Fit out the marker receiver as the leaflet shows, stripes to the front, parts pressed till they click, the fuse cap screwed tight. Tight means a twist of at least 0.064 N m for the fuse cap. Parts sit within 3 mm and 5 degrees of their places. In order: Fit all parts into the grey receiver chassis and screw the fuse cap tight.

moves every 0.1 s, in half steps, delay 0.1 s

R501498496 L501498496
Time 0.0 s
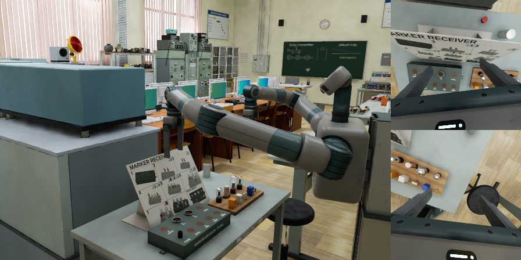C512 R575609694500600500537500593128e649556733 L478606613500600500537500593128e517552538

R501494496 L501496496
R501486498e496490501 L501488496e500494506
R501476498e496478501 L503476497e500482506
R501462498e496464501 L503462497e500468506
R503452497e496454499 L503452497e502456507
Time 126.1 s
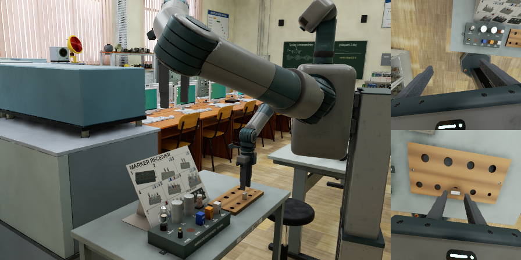C512 R565657638500600500558500581046e613547694 L486534499500600500537500593128e497492419

hold
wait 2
R503500499
hold
hold
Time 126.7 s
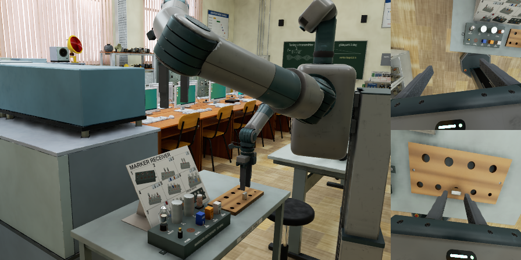C512 R565657638500600500558500581046e613547694 L486534499500600500537500593128e497492419

R503512499
R503528499
R503544499
R503554499500498500500
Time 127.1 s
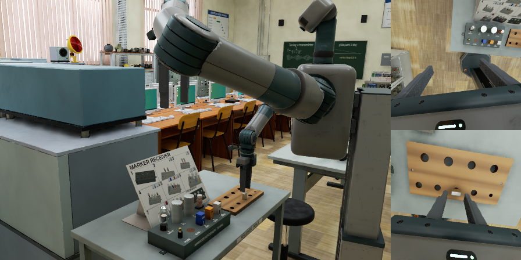C512 R565660638500600500558500581046e612548693 L486534499500600500537500593128e497492419

R500550500e477522492
R503540499
R500522500
hold
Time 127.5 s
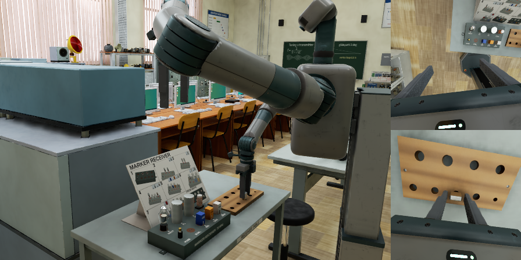C512 R565668638500600500557500582046e610552692 L486534499500600500537500593128e497492419

hold
hold
R503498499500500500473
hold
hold
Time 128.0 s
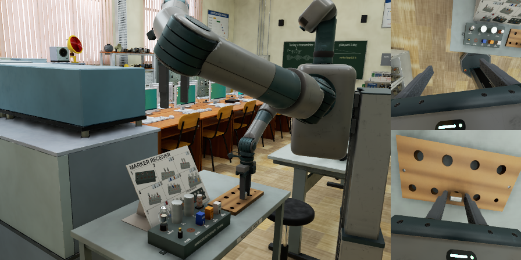C512 R565668638500600500557500582033e609552692 L486534499500600500537500593128e497492419

hold
R503496499
R503480499
R501458498
R498426495
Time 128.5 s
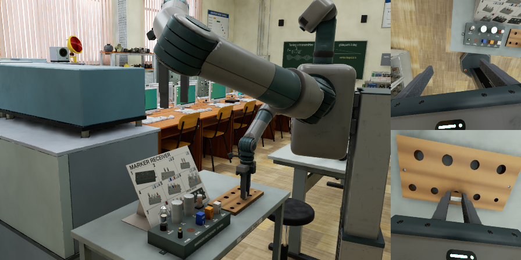C512 R565668638500600500557500582031e609552692 L486534499500600500537500593128e497492419

R492404486
R477400464
R457412437e433480492
R439436412e389498479
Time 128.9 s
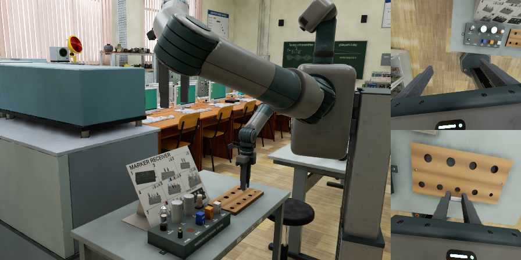C512 R563654636500600500558500582031e611546693 L486534499500600500537500593128e497492419

R429456397e364510465
R425474390e356522452
R422480386e354524440
R425484385
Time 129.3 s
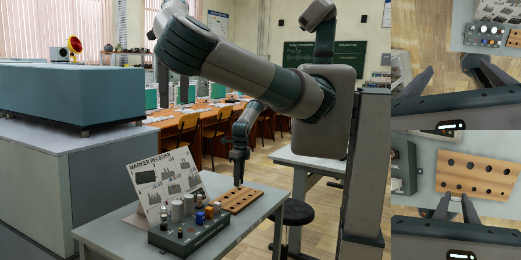C512 R552645620500600500557500582031e591547689 L486534499500600500537500593128e497492419

R425484385
R425486385
R422486386
R422486386e384510409
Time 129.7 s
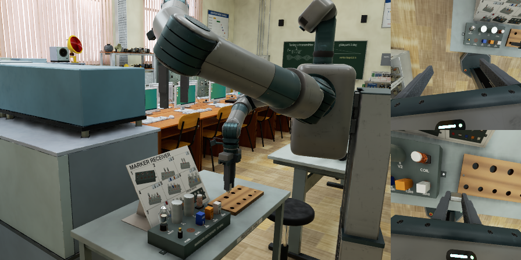C512 R541643603500600500558500582031e569551677 L486534499500600500537500593128e497492419

R422486386
R422486386
R424486387
R426486388
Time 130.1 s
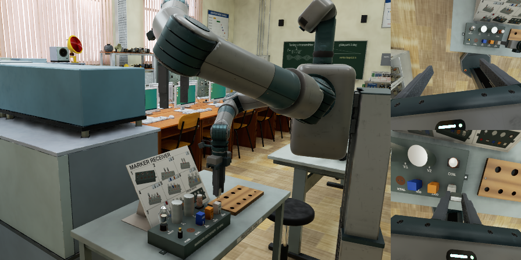C512 R526641582501600500558499582031e550553661 L486534499500600500537500593128e497492419

R423484389
R423486389
R423488389
R425500390
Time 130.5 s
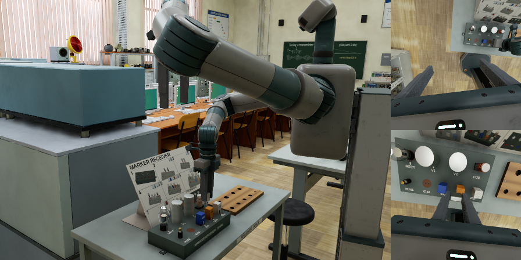C512 R515639566501600500557499582031e536554643 L486534499500600500537500593128e497492419

R429516396
R446544421
R467568450
R487570478
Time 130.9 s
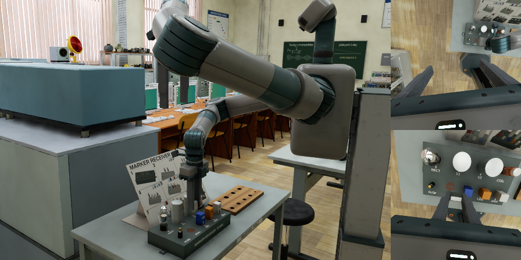C512 R501641545501600500558499582031e528556624 L486534499500600500537500593128e497492419

R496558494
R501534503
hold
hold
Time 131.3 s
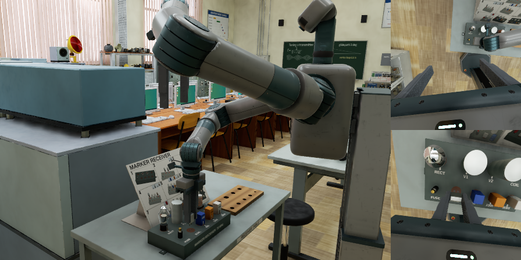C512 R499651543501600500558500582031e529562619 L486534499500600500537500593128e497492419

hold
R502500501
hold
R504506501
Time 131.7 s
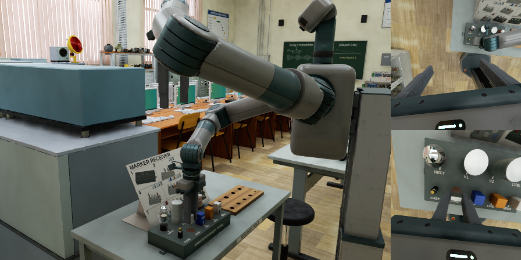C512 R499652543500600500557500582031e529563619 L486534499500600500537500593128e497492419

R504516501
R504526501
R504530501
R502528501
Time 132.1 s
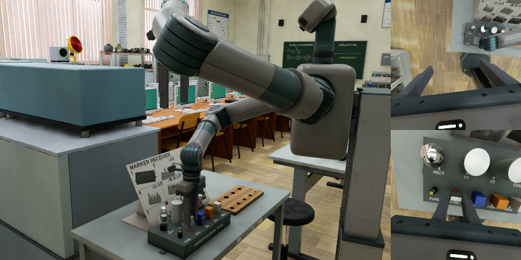C512 R499654543500600500557500582031e529564619 L486534499500600500537500593128e497492419

R502528501
R502528501
R502526501500502500500
R502530501
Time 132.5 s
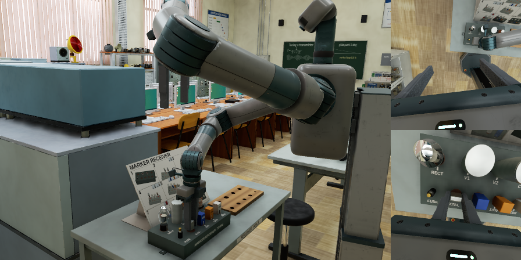C512 R499659543500600500557500582031e530567618 L486534499500600500537500593128e497492419

hold
R502520501500500500500
R502504501
R502496501
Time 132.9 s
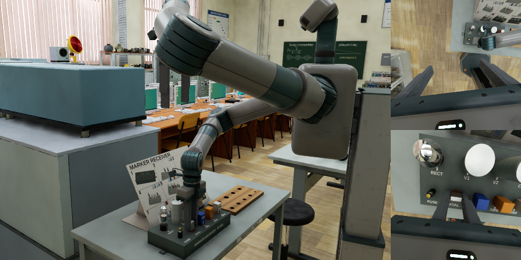C512 R499659543500600500558500581031e530567617 L486534499500600500537500593128e497492419

hold
hold
hold
hold
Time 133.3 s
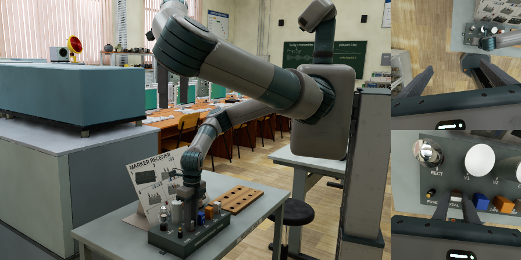C512 R499659543500600500558500581031e530567618 L485534499500600500537500593128e497492419

hold
R502496501500500500517
R500498500
hold
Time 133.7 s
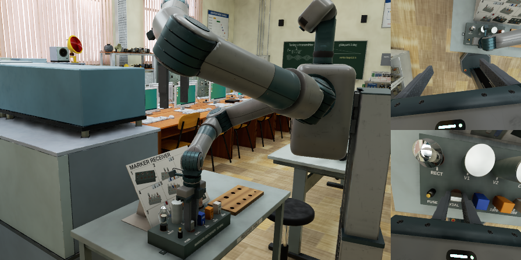C512 R499659543500600500558500581033e530567618 L486534499500600500537500593128e497492419

R502498501
R504482501
R506458502
R507428511500502500500
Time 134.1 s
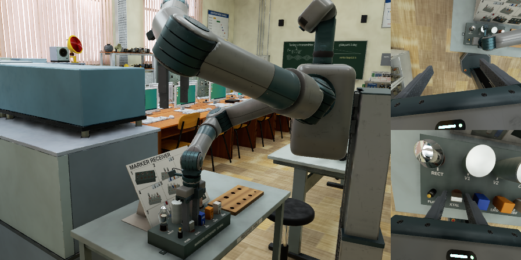C512 R499659543500600500558500581048e530566618 L486534499500600500537500593128e497492419

R513410522500508500500
R528420557500520500500
R544442590500534500500
R558464615500542500500
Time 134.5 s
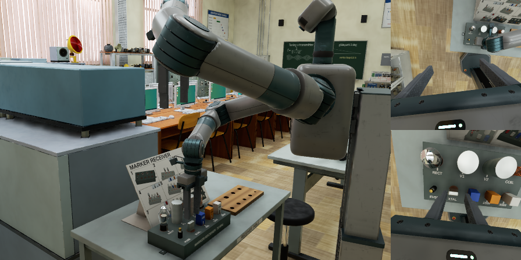C512 R500646546499600500562500579048e529559624 L486534499500600500537500593128e497492419

R561476624498546499500
R563480625499548497500
R563482625501548498500
R563482625501548498500
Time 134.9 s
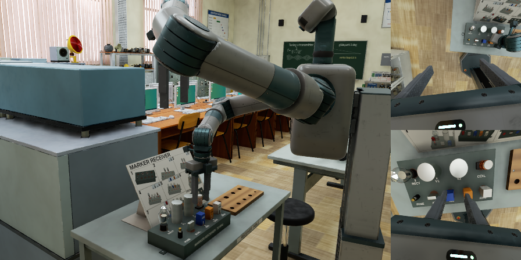C512 R509641566499600499579501561048e538557644 L486534499500600500537500593128e497492419

R562482627501548498500
R564482628501548498500
R564482628501548498500
R562482627500548500500
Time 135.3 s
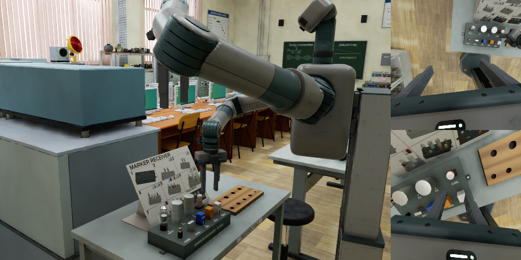C512 R519638587500600500593500536048e553555663 L486534499500600500537500593128e497492419

R563482625500548500500e615472589
R563482625500548500500
R561482624501548498500
R563482625501548498500
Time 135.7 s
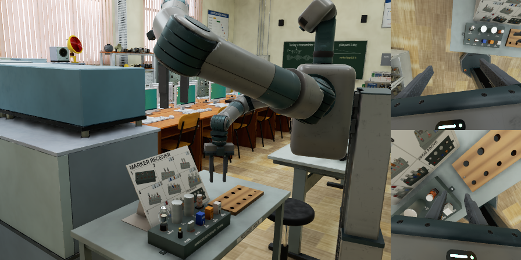C512 R529635608499600499600501509048e573551679 L486534499500600500537500593128e497492419

R563482625501548498500
R563482625500548500500
R560482626502548501500e632462542
R560482626502546501500e629460532
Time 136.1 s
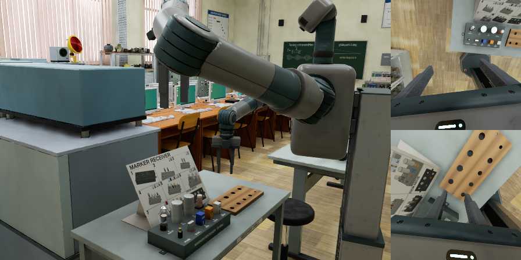C512 R539632629500600499598500481048e596546690 L486534499500600500537500593128e497492419

R559480624503546499500
R557482612501542498500
R551486599501538498500
R541488579500530500500
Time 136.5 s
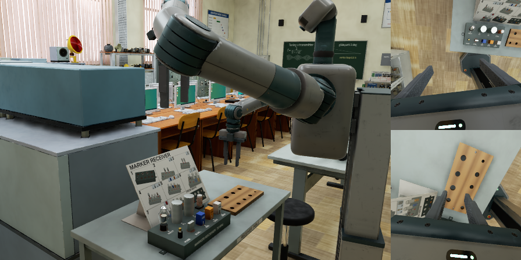C512 R549630650500600500590500456048e617540695 L486534499500600500537500593128e497492419

R531490560500524500500
R519492537
R509496516502508501500
hold
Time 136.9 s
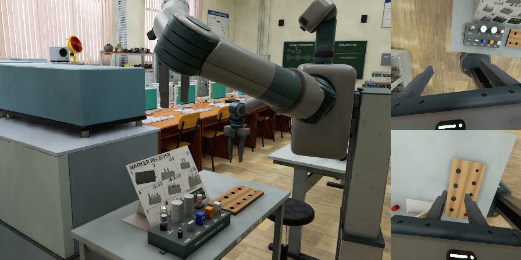C512 R554628661500600499582500443048e629537696 L486534499500600500537500593128e497492419

hold
R503498499
hold
B503500500
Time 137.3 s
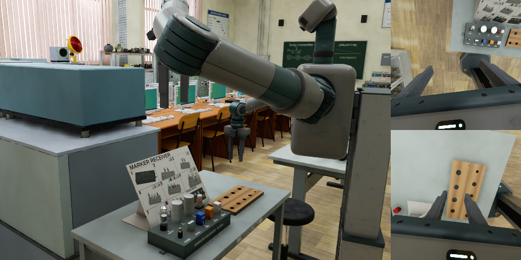C512 R554628662500600500581500442048e629537696 L486534499500600500537500593128e497492419

B512502500
B525504500
B537506500
B544507500
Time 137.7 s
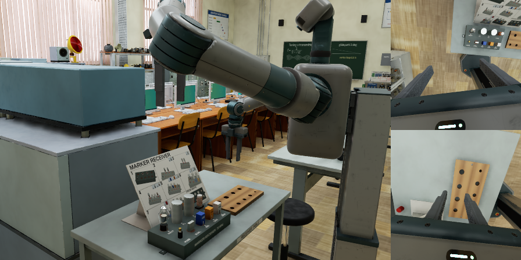C512 R551628663499600500581501442048e624537697 L483533500499600500537500593128e492492421

B547508500
B544507500
R508494496500500500500 B537506501
B526504501
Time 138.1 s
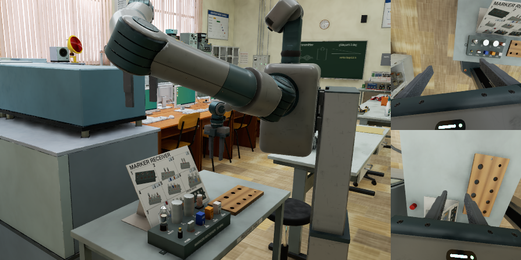C512 R527629668500600500581500442048e605537701 L458535506501600500537500593128e473492425

B513502500
hold
hold
hold
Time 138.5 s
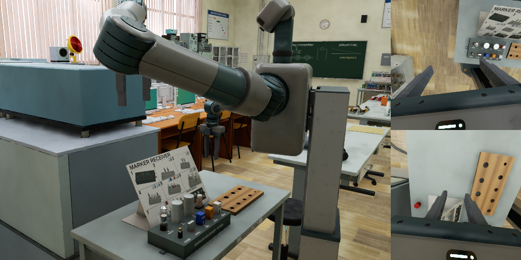C512 R524628669500600500581500442048e599537703 L455534506500600500537500593128e466492426

hold
hold
hold
hold
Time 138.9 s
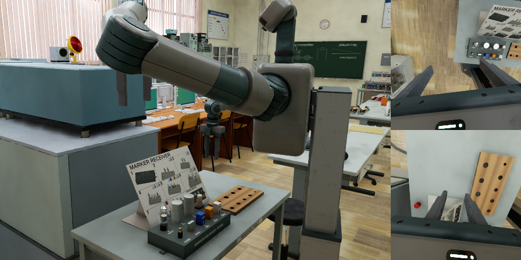C512 R524628669500600500581500442048e598537703 L455534506500600500537500593128e466492426

hold
hold
hold
hold
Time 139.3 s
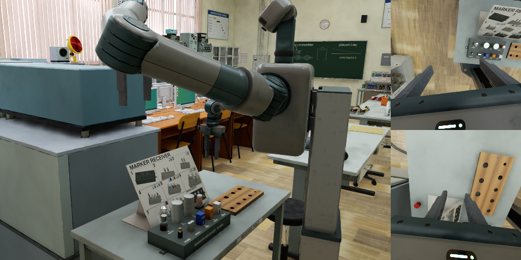C512 R524628669500600500581500442048e598537703 L455534506500600500537500593128e466492426

R486506514
R472512530
R452522555
R435532574
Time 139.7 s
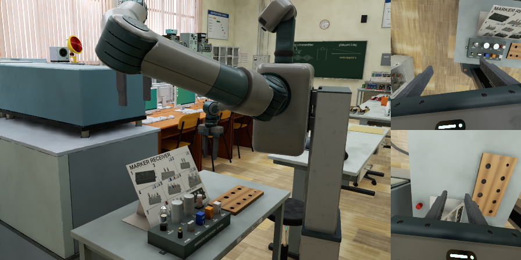C512 R521629672500600500581500442048e597537702 L455534506500600500537500593128e466492426

R420538590
R412544596
R410548595
R410556589e409530486
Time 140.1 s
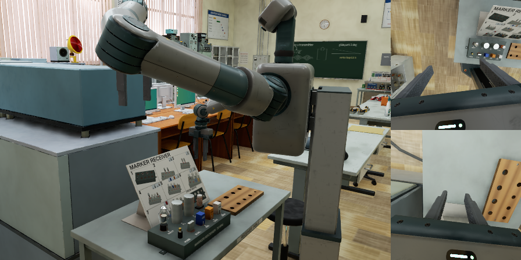C512 R507636687501600499581499442048e588541702 L455534506500600500537500593128e466492426

R409566575 L503498497
R411576557
R418588521
R428592489
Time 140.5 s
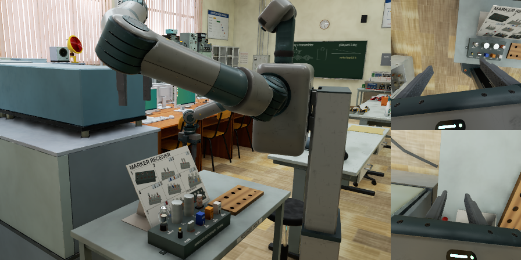C512 R492648699501600499581499442048e573546699 L455534506500600500537500593128e466492426

R434582455
R435564434
R438540420
R439522416
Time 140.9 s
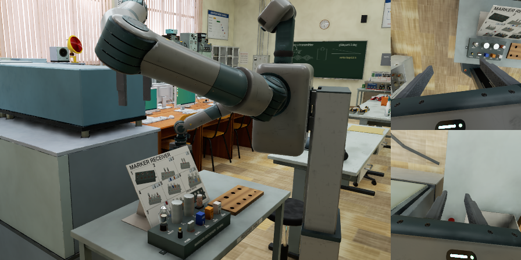C512 R482660693501600499581499442048e559555693 L455534506500600500537500593128e466492426

R442510415
R442504415
R443502416
R447500419e435508462
